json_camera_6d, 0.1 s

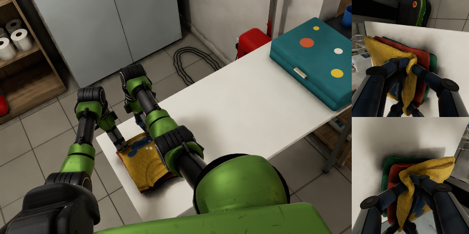R -99 54 1296, 38 87 30, 56 4 -83, 1, tips 0 -12 143, 12 6 147, -12 5 147. L -197 109 1272, 45 83 34, -35 -19 92, 1, tips 0 10 143, 12 -9 146, -12 -8 147. Base. Camera 1136, -12 -58 -81
{"right": {"position": [-0.099, 0.054, 1.296], "rotation": [0.736, -0.485, 0.473, 0.559, 0.042, -0.828], "gripper": 0.001, "thumb": [0.000, -0.012, 0.143], "index": [0.012, 0.006, 0.147], "middle": [-0.012, 0.005, 0.147]}, "left": {"position": [-0.197, 0.109, 1.272], "rotation": [-0.823, 0.531, -0.202, -0.346, -0.185, 0.920], "gripper": 0.001, "thumb": [0.000, 0.010, 0.143], "index": [0.012, -0.009, 0.146], "middle": [-0.012, -0.008, 0.147]}, "base": [0.000, 0.000, 0.000]}

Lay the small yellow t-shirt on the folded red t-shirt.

{"right": {"position": [-0.100, 0.054, 1.299], "rotation": [0.735, -0.485, 0.473, 0.560, 0.042, -0.827], "gripper": 0.000, "thumb": [0.000, -0.013, 0.142], "index": [0.012, 0.011, 0.145], "middle": [-0.012, 0.011, 0.145]}, "left": {"position": [-0.198, 0.108, 1.274], "rotation": [-0.823, 0.531, -0.203, -0.346, -0.185, 0.920], "gripper": 0.000, "thumb": [0.000, 0.013, 0.142], "index": [0.012, -0.013, 0.144], "middle": [-0.012, -0.012, 0.144]}, "base": [0.000, 0.000, 0.000]}
